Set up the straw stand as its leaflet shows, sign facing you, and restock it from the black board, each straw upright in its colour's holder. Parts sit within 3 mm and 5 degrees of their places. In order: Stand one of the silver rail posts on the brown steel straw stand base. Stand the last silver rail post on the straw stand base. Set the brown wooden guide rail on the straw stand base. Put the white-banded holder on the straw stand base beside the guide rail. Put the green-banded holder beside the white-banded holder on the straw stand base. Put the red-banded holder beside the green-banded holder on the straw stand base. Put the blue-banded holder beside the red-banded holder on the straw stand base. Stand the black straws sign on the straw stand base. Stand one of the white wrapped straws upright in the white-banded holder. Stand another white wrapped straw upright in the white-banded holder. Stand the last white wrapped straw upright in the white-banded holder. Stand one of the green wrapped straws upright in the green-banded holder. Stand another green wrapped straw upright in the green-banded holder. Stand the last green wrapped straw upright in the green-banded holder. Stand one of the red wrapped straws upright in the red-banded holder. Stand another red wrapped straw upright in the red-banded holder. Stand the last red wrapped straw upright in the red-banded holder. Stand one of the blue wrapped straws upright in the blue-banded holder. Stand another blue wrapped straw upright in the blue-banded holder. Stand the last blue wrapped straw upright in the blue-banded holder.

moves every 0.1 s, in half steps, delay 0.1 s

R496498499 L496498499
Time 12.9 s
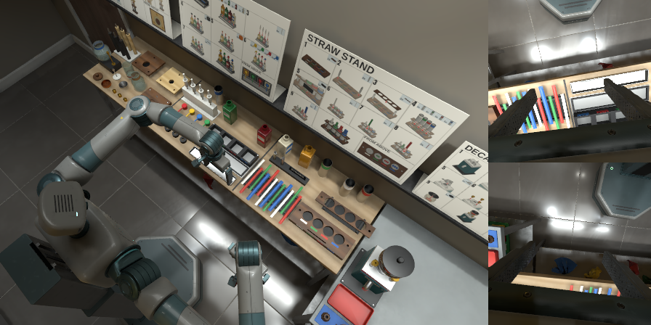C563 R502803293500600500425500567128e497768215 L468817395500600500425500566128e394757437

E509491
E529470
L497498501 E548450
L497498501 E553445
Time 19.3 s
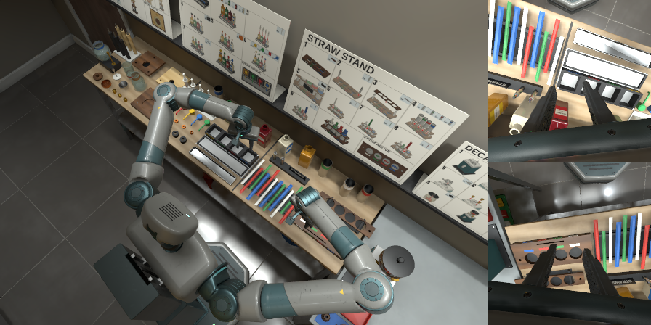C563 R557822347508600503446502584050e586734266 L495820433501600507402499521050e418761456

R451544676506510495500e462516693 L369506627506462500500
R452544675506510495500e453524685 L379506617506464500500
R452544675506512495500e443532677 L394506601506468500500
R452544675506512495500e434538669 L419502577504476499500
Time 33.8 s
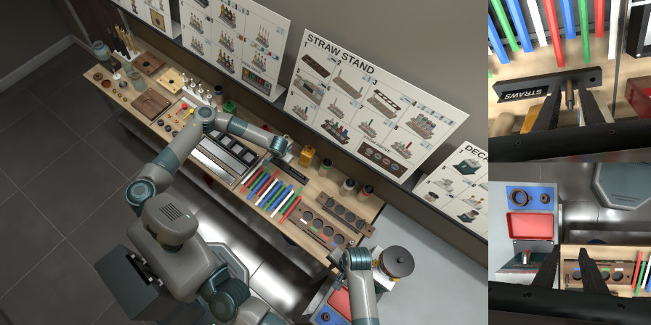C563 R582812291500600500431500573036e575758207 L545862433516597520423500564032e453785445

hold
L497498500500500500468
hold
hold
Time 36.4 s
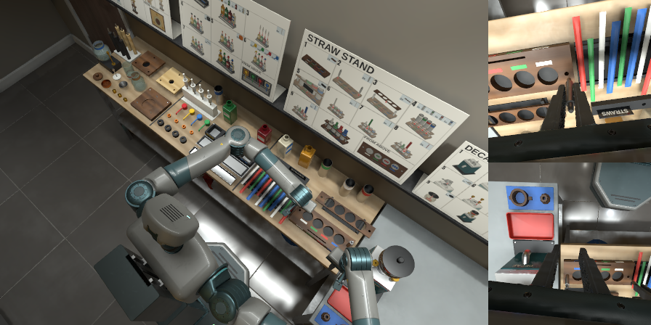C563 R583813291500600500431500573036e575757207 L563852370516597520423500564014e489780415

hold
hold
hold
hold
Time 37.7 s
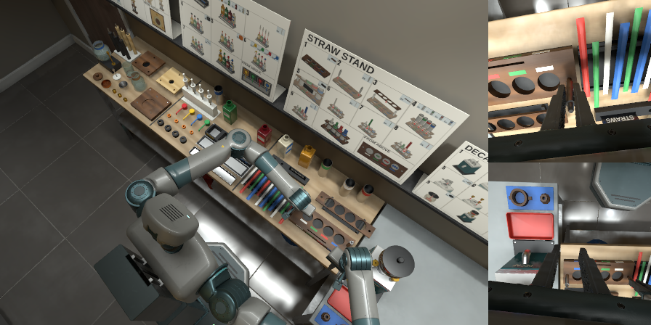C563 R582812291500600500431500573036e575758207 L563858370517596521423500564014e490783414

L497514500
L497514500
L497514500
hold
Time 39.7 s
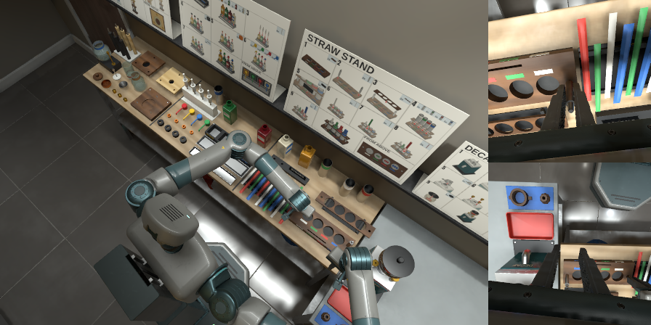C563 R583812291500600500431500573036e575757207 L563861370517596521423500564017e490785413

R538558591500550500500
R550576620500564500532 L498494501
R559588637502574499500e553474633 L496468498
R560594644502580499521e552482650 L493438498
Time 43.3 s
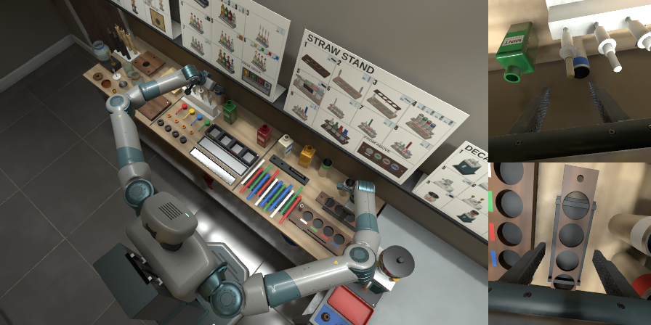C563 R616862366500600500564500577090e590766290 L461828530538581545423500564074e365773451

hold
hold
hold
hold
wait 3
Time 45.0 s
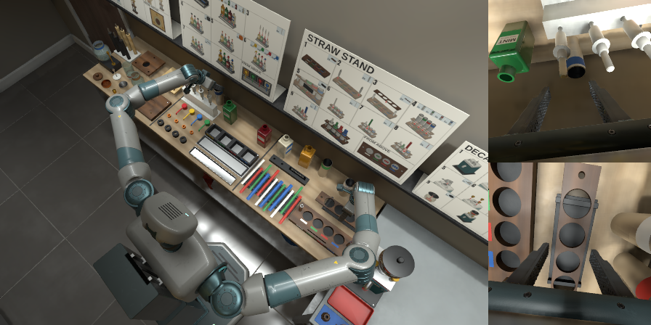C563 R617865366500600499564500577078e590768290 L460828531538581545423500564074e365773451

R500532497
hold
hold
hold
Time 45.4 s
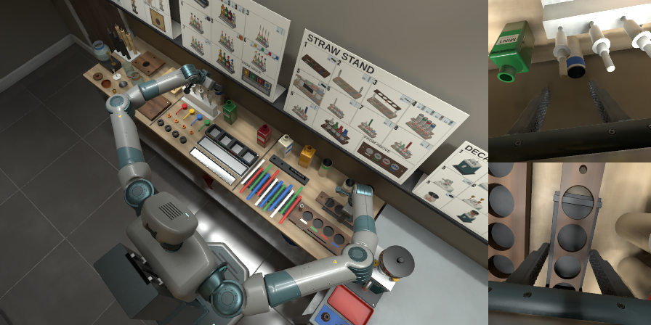C563 R617871366500600499564500577078e590771291 L460828531538581545423500564074e365773451

hold
R499500498503500500460
R499498498503500500460
R499498498500500500460
R500498497500500500490
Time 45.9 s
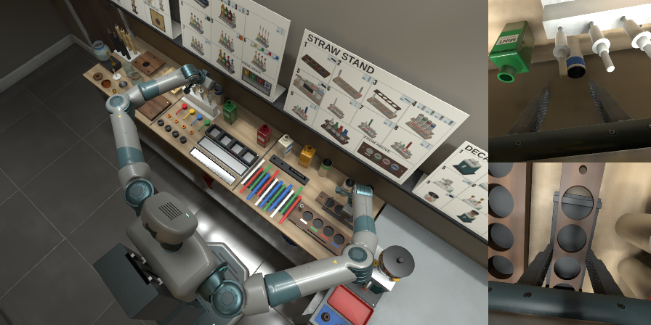C563 R617871366500600500564500577059e590771291 L460828531538581545423500564074e365773451

R497490497500500500490
R496478495501500502490
R488460492
R480448486
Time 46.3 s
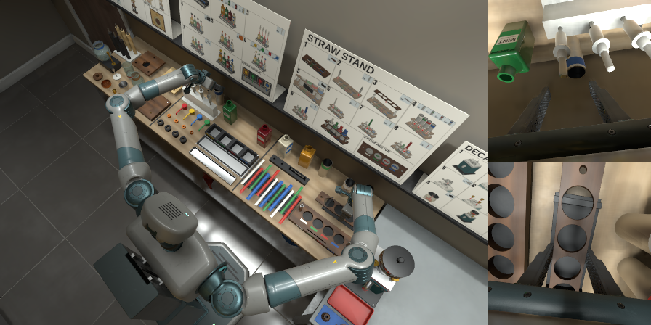C563 R617870366500600500564500577060e590771290 L460828531538581545423500564074e365773451

R462430477
R440410464e504432452
R420396453
R404394440
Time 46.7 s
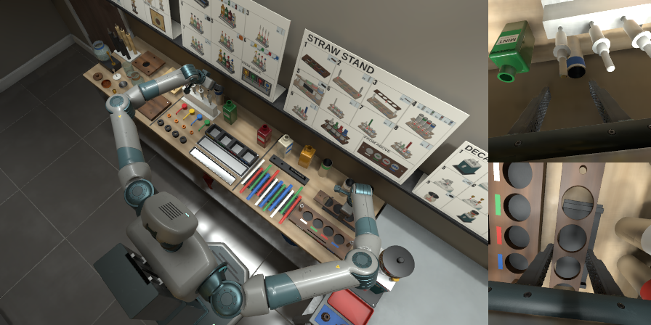C563 R612861363500600501564499577060e591764285 L460828531538581545423500564074e365773451

R398412432
R399440428
R416472438
R440498454
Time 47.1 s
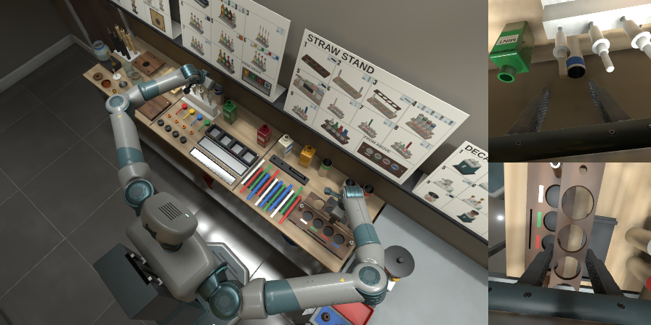C563 R597846354501600501564499577060e591753272 L460828531538581545423500564074e365773451

R464512473
hold
hold
hold
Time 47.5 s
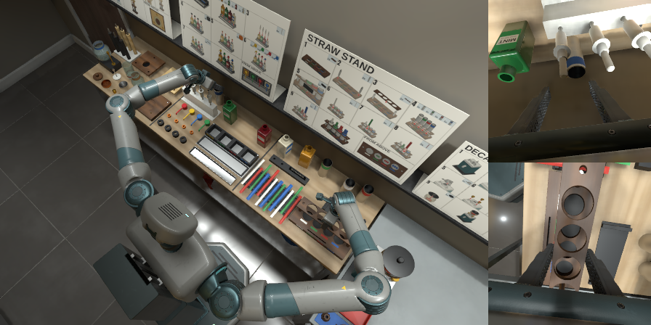C563 R589846349500600500564500577060e591752267 L460828531538581545423500564074e365773451

hold
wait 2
R499502498
R499504498499500498500
R499508498
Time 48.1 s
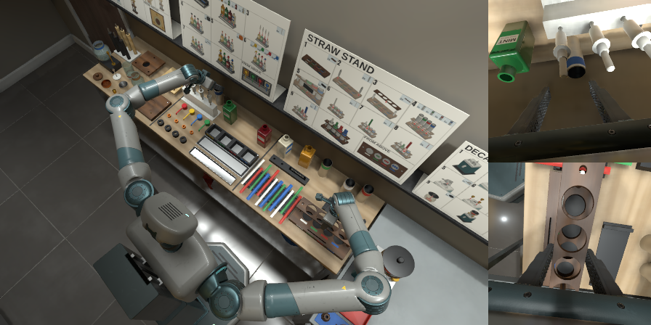C563 R589847349500600500564500577060e591753267 L460828531538581545423500564074e365773451

R499510498
R499514498
R499514498
R500514497
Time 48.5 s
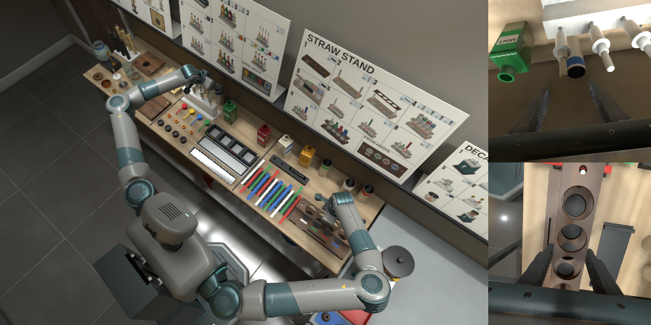C563 R589849349500600499564500577060e591753268 L460828531538581545423500564074e365773451

R500514497
R500514497e501506507
R500514497e501506507
R499514498e501506507
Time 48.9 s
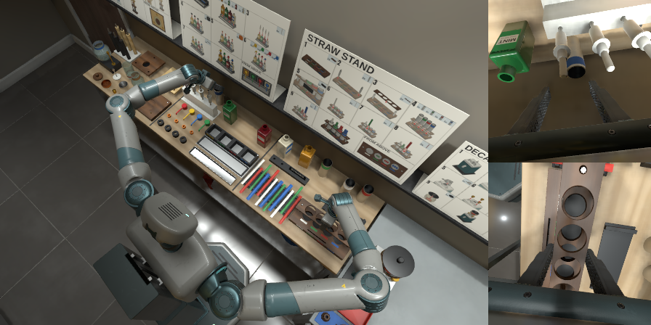C563 R589851349500600500564500577060e591754269 L460828531538581545423500564074e365773451

R497512497e501506507
Re501506507
R499504496
hold
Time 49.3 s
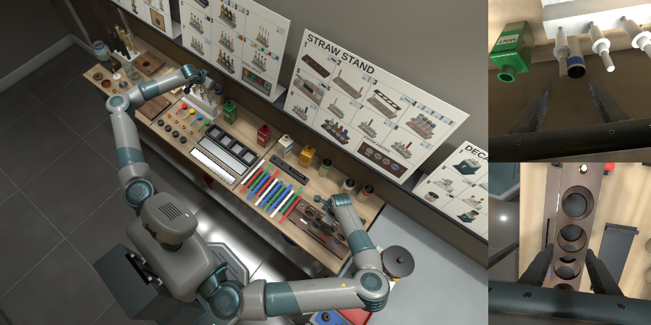C563 R589853349500600500564500577060e591755269 L460828531538581545423500564074e365773451

hold
R500498497500500500500
hold
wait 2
R499500498500500500515
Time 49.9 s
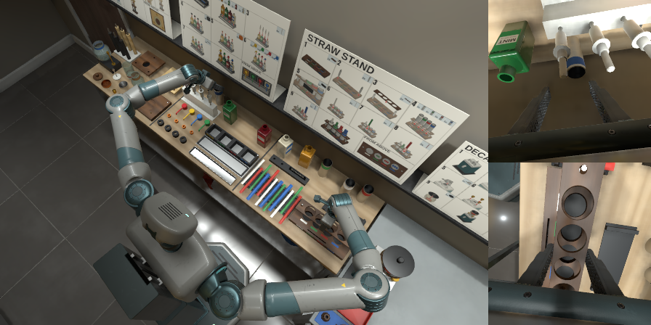C563 R589853349500600500564500577060e591755269 L460828531537581545423500564074e365773451

hold
hold
hold
R500486497
R499460496
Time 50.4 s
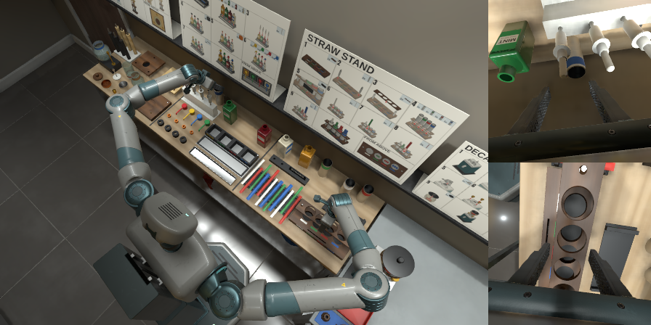C563 R589853349500600500564500577075e591755270 L460828531538581545423500564074e365773451

R508434509500492494500
R530422538497468479500
R554424570494444463500e481450574
R569434593491426452500e477452599
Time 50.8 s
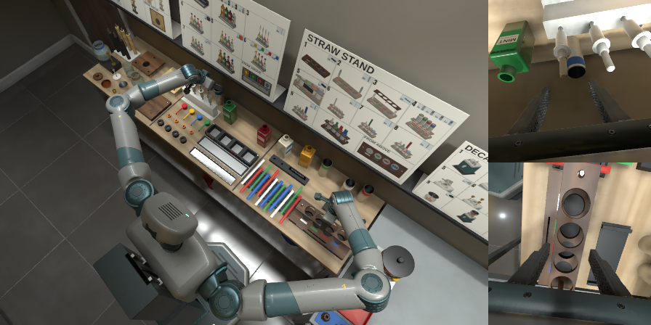C563 R590846351503600500560498580075e591751270 L460828531538581545423500564074e365773451

R578444607491420447500e473458601
R579450611490416445500
R580452613492416444500
R578454613492416444500
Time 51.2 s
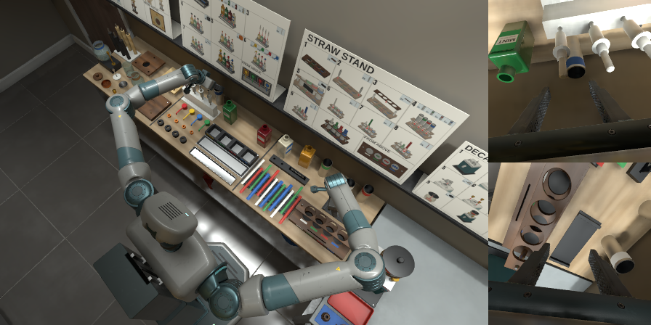C563 R601836366529596502522492597075e587744284 L460828531537581545423500564074e365773451

R571456605493422448500
R558464590495434457500
R542472564496452467500
R526484536499472480500
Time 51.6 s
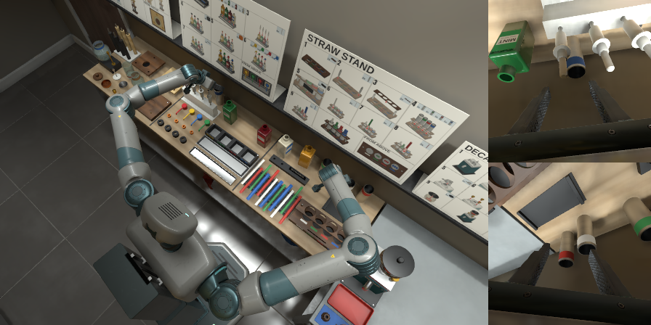C563 R613830383550585515478496597075e584742293 L460828531538581545423500564074e365773451

R511492517499486490500
hold
hold
hold
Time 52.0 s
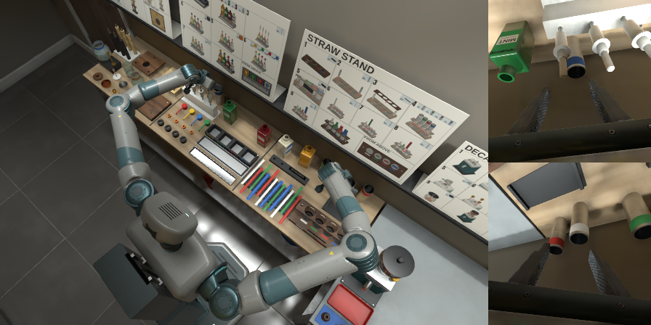C563 R616828388555581520466500594075e584742295 L460828531538581545423500564074e365773451

hold
R508526512501500504496e498518523
R516552528499498508500
R528582539496498514500
R534592540495498515500
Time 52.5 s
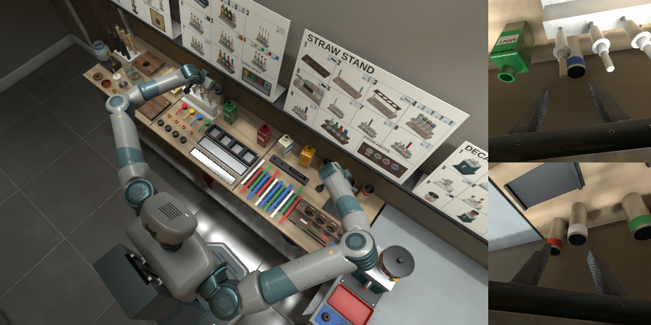C563 R617831390554582520466499594071e584744297 L460828531538581545423500564074e365773451

R533584530495500512500
R527564519498500510500
R515538508
R507518502
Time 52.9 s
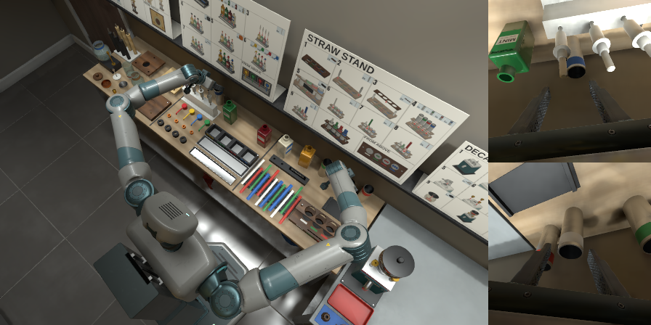C563 R622844396548586518465500594071e583754304 L460828531537581545423500564074e365773451

hold
hold
hold
hold
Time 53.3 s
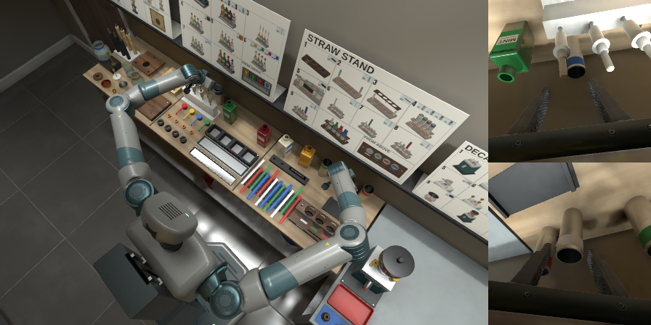C563 R623847396547587518465499594071e583756305 L460828531538581545423500564074e365773451

R500498497500500500460
R500498497500500500460
R500498497500500500460
R500498497500500500490
R495488494500500500490
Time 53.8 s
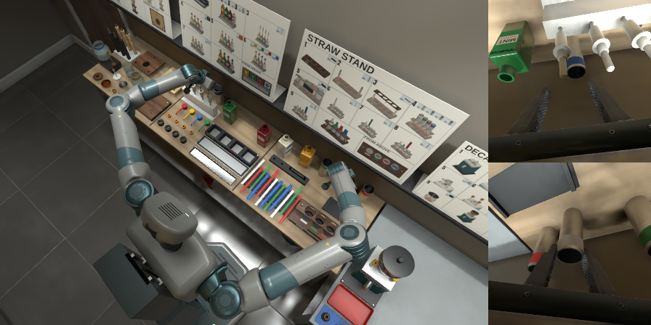C563 R623847396547587518465499594047e583756305 L460828531538581545423500564074e365773451

R488472489499502498490
R468448475
R440428457
R411416439502500499500e501424446
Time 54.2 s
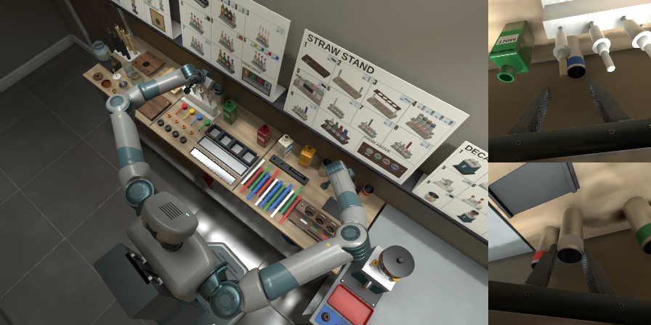C563 R620843395547586517466500594047e583753304 L460828531537581545423500564074e365773451

R391412425e499418438
R379412417502500499500e495418436
R374416413e492424438
R371422410e489430444
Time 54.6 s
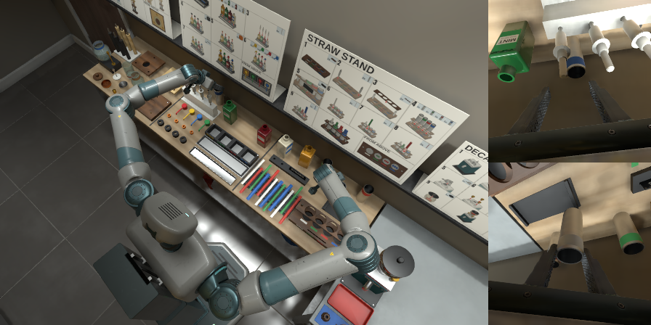C563 R604829384548586519465499594047e584741294 L460828531538581545423500564074e365773451

R371430410e485436452
R375444412497500503500e484444463
R387462417e485456473
R412484433e490470485
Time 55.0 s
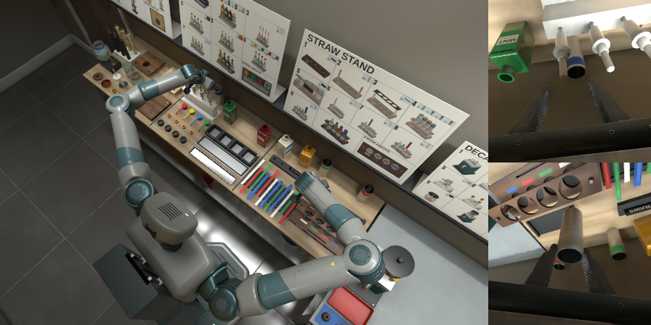C563 R584819371548586519465499594047e582730285 L460828531538581545423500564074e365773451

R440506454497500503500e496492498
R468516475e501504507
hold
hold
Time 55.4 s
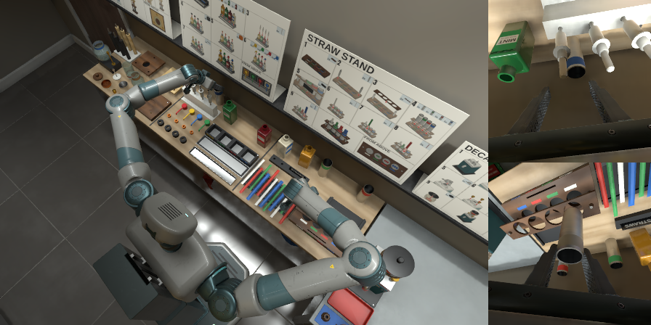C563 R575819364547586517465500594047e580727283 L460828531538581545423500564074e365773451

R496500495
hold
hold
hold
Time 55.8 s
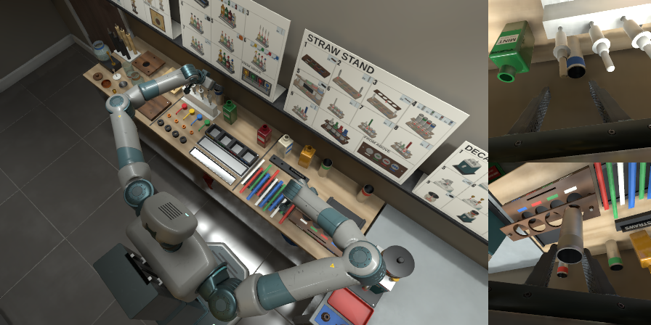C563 R574820364547586517465500594047e581727284 L460828531538581545423500564074e365773451

R500510497503502500500
R500522497
R499536496503504500500
R500542497503504500500
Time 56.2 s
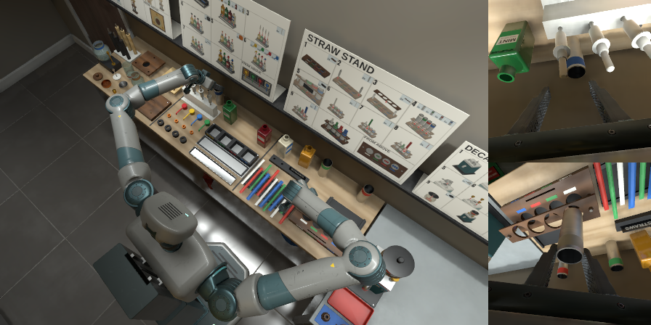C563 R574822364547586518466499594047e581728284 L460828531538581545423500564074e365773451

R497554497500506500500
R499560498500506500500
R499566496500506500500e507540533
R500562497502506499500
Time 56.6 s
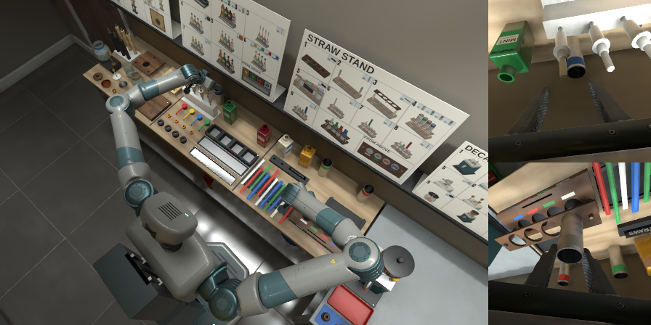C563 R574830364548586516469499595047e583733288 L460828531538581545423500564074e365773451

R499554496500506500500
R499544496500508500500
R499536496500510500500
R500534497501510502500
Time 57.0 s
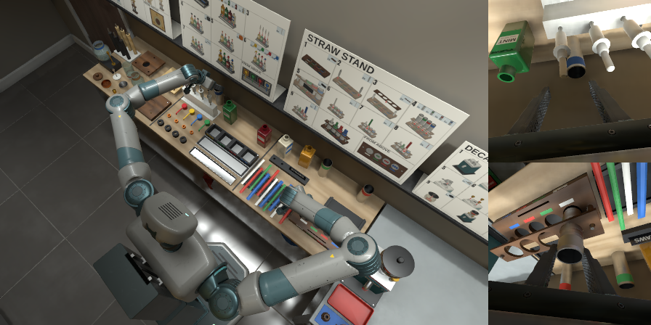C563 R574839364549586515473499596047e583739292 L460828531538581545423500564074e365773451

R500532497501510502500
R500530497500508500500
R499520496502506499500
hold
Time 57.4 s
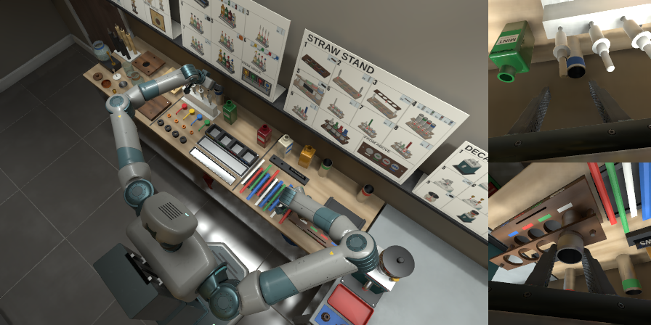C563 R574845363549586512478499597047e584743295 L460828531538581545423500564074e365773451

hold
R500504497
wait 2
R500498497
hold
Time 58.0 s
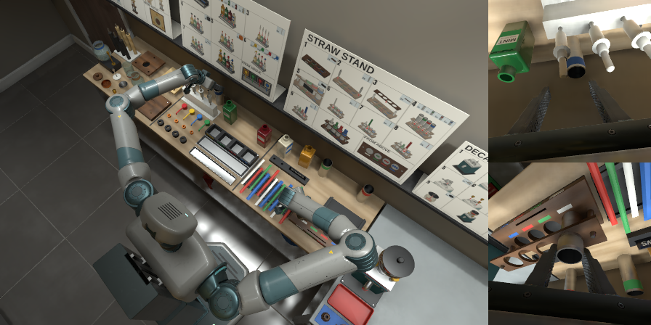C563 R574845363550586512478499598047e584744296 L460828531538581545423500564074e365773451

hold
hold
hold
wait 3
R500498497500500500510
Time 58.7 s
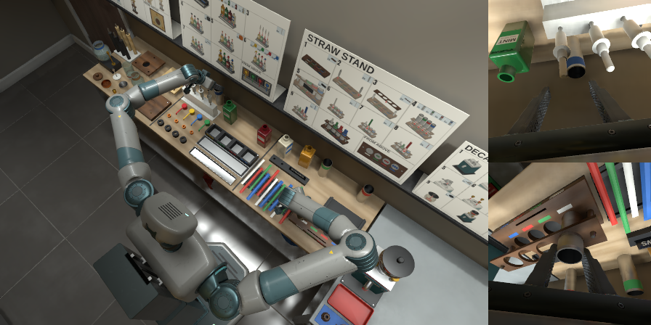C563 R574845363549586512478499598047e584744296 L460828531538581545423500564074e365773451

R500498497500500500509
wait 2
R499492498
R497468497
R497444505
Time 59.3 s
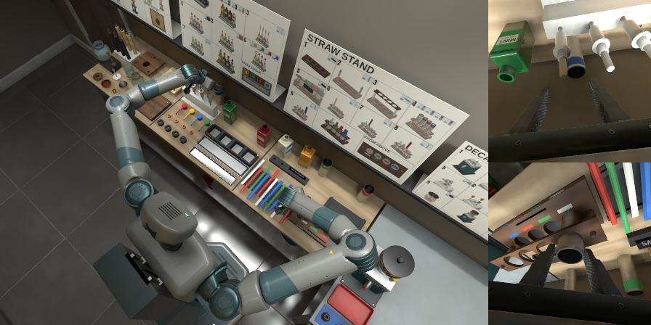C563 R574845363549586512479499598056e584744296 L460828531538581545423500564074e365773451

R503430540500498497500
R510434583499494496511
R521446629500490494500e462480579
R527460658501488492507e457496600
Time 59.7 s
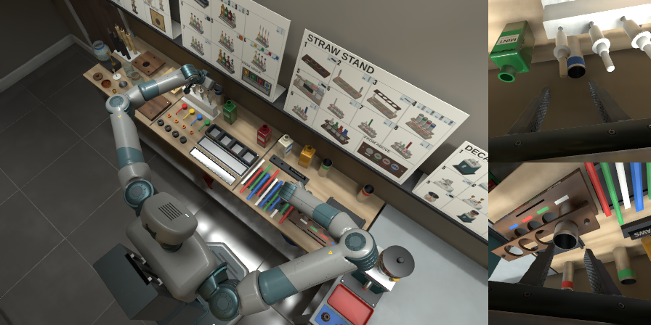C563 R575836368550586512478499597067e582738297 L460828531538581545423500564074e365773451

R531470676502488490500e450508611
R530474677505486490500e447518614
R528478665505486490500e449528607
R524480645505488490500e453528593
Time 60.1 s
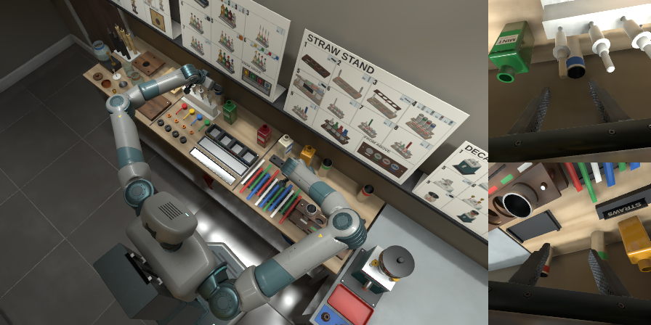C563 R579831394553584515472501596074e575738313 L460828531537581545423500564074e365773451

R519486612
R515490579503494495500
R509494545
hold
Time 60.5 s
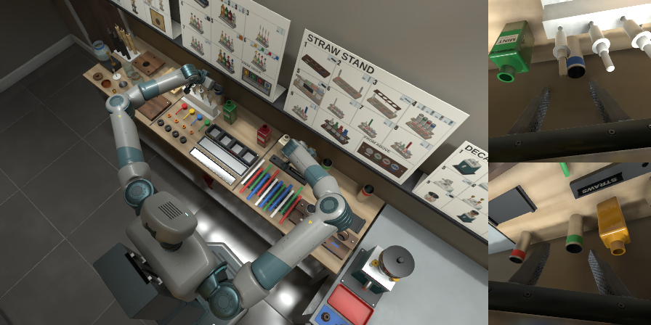C563 R583828414555582519467501594074e568741325 L460828531538581545423500564074e365773451

hold
hold
hold
R502502499500498500496
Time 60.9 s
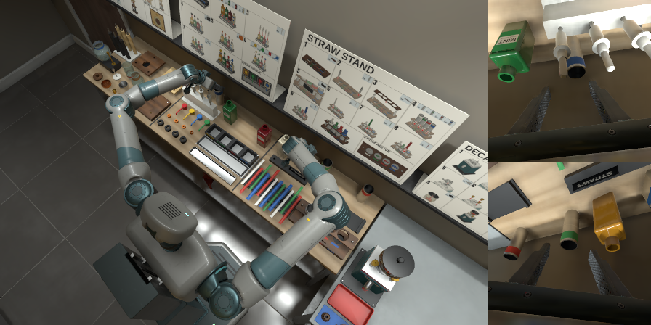C563 R583828417555581520466500594074e567742327 L460828531538581545423500564074e365773451

R515516503
R533536508501498502500
R553556513500498503500
R565570518500498506500
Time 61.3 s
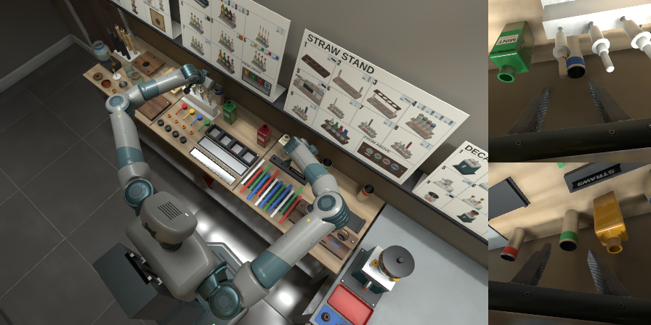C563 R586831418555581520465500594070e568744327 L460828531538581545423500564074e365773451

R565572521500500506500
R559568520500500506500
R548554517
R536540511500500503500
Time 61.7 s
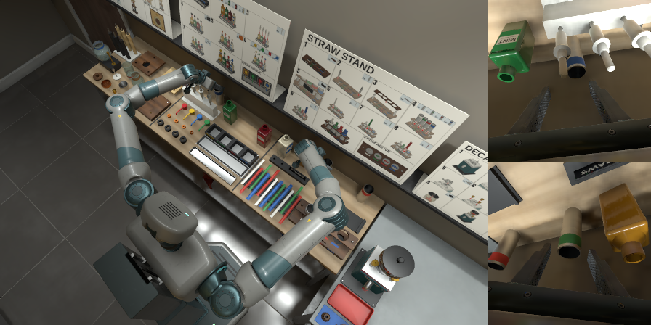C563 R596842422552583519465500594070e569754329 L460828531537581545423500564074e365773451

R521522506
hold
hold
hold
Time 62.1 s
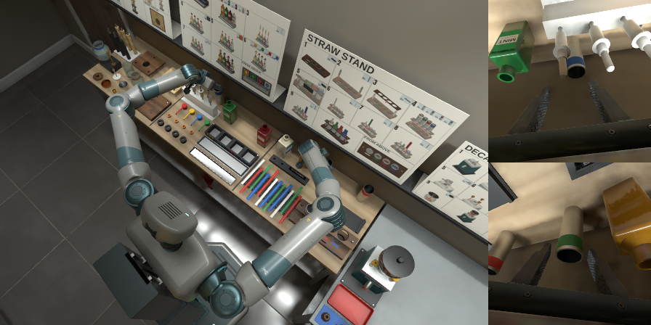C563 R600847423551584519465500594070e569759330 L460828531538581545423500564074e365773451

R500498497
hold
R500500497500500500460
R500498497500500500460
R500498497500500500460
R500498497500500500490
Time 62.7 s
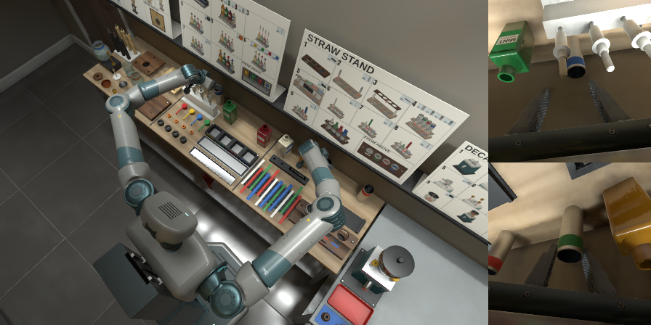C563 R600847423551584519465500594048e569759330 L460828531538581545423500564074e365773451

R500496494500500500490
R497480481500504500490
R496460461500510500500
R491438421500522497500
R484426382502534496500
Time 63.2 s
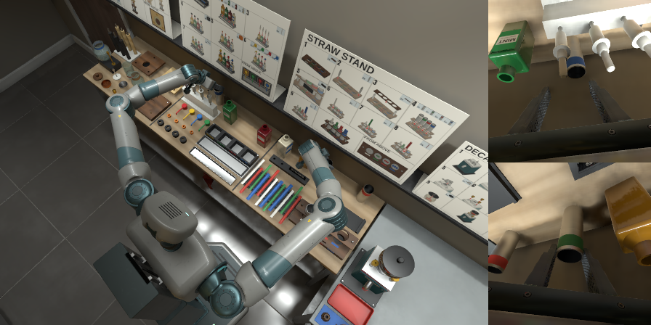C563 R599844420552584518468500595047e570757329 L460828531538581545423500564074e365773451

R481420348500544494500e522418434
R480420328500552494500e521416427
R478420317499556496500
R475420314497560497500
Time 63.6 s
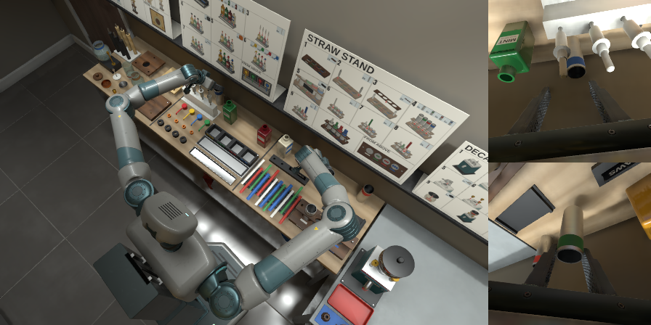C563 R596832398557582507490499599047e574745318 L460828531538581545423500564074e365773451

R474424312499560498500
R469428316497560500500
R463442327500558503500e512452419
R457460348501552507500e511464427
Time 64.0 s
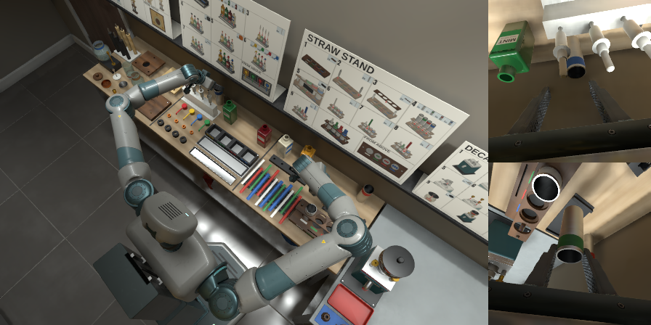C563 R592821370557581489520499598047e577734304 L460828531538581545423500564074e365773451

R462488388502540509500
R472510430501526507500
R482516463500514506500
R491512484
